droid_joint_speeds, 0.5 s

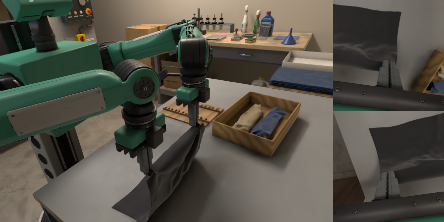R joints 109 40 -98 99 -75 92 -115, 585 -190 166, -1 -1 -100, 11 99 -1, 2. L joints 105 20 -94 87 104 -91 60, 610 36 167, 1 -1 -100, 11 99 -1, 2. Torso joints 501. Base. Camera 827 -490 514, -45 76 -48, 88 48 -6

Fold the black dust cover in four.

[-0.14, -0.09, -0.05, -0.26, -0.11, -0.09, -0.17, 1.00, -0.10, -0.12, -0.09, -0.30, -0.07, 0.09, -0.20, 1.00, -0.001, 0.000, 0.000, 0.000]
